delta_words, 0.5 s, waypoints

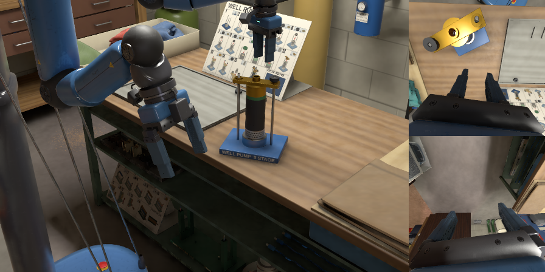R -50 506 818, 30 93 -21, 58 0 82, 94. L 166 528 1430, 1 100 0, -56 1 83, 40. Base. Camera 794, -1 49 87, 100 2 0

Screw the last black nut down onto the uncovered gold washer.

R near 1 L left 37 down 25 away 195 ccw 23 B500500500
